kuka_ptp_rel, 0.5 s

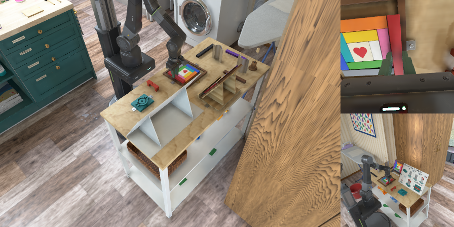R joints -13 27 103 0 50 14, 461 24 883, 0 0 -100, -2 -100 0, 21. Torso joints 393. Base. Camera 1271 -834 1949, -45 44 -78, 73 68 -4

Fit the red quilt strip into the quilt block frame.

PTP_REL {A1 -0.33, A2 0.81, A3 0.26, A4 0.00, A5 -1.07, A6 0.33}
GRIP(14.6)
